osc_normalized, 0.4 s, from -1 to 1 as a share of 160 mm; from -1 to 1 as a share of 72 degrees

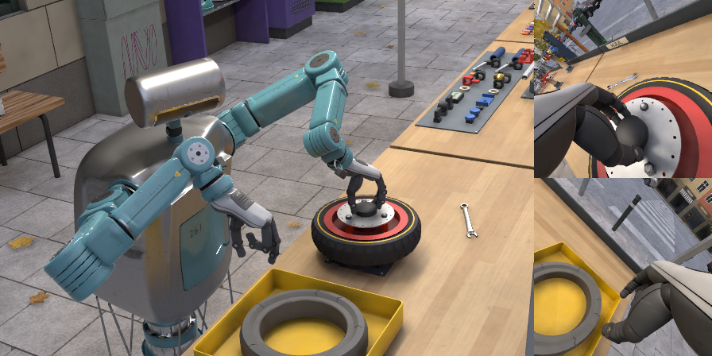R 447 -259 271, 0 0 -100, 100 -1 0, 32, tips 16 15 124, 15 79 126, 6 44 74. L 490 217 139, 1 0 -100, -62 -79 0, 47, tips 14 -13 124, 25 -74 125, 4 -75 125. Base. Camera 1066 -1297 1020, -44 78 -44, 89 45 -8

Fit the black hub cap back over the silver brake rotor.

[0.000, 0.000, 0.000, 0.000, 0.000, 0.000, 0.35, 0.000, 0.000, 0.000, 0.000, 0.000, 0.000, 0.000, 0.000, 0.000, 0.001, 0.000, -0.038, 0.000, 0.000, 0.000, 0.35, 0.000, 0.000, 0.000, 0.000, 0.000, 0.000, 0.000, 0.000, 0.000, 0.000, 0.000, 0.000]
